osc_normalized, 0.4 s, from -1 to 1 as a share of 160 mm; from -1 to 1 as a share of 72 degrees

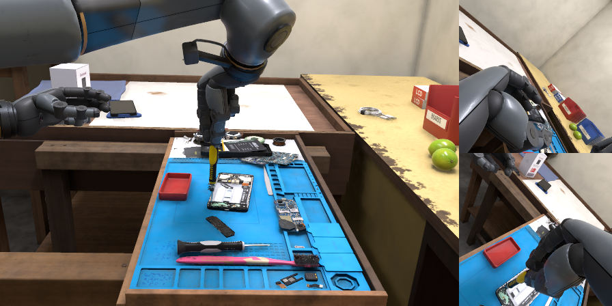R 699 -136 131, -1 6 -100, 6 100 6, 4, tips 17 35 123, 24 55 125, 6 56 124, -14 43 56. L 540 25 150, 89 -45 -6, -46 -89 -5, 42, tips 17 -17 124, 26 -76 124, 6 -75 124, -13 -41 66. Camera 451 -746 353, 39 85 -36, 91 -40 3

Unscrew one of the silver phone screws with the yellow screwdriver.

[0.017, -0.007, 0.009, -0.005, -0.004, -0.437, 1.00, 0.000, -0.011, 0.000, 0.000, 0.001, -0.002, 0.000, 0.001, 0.001, 0.000, 0.000, 0.000, 0.000, 0.001, 0.000, 0.000, 0.000, 0.000, 0.13, 0.000, 0.000, 0.000, 0.000, 0.000, 0.000, 0.000, 0.000, 0.000, 0.000, 0.000, 0.000]
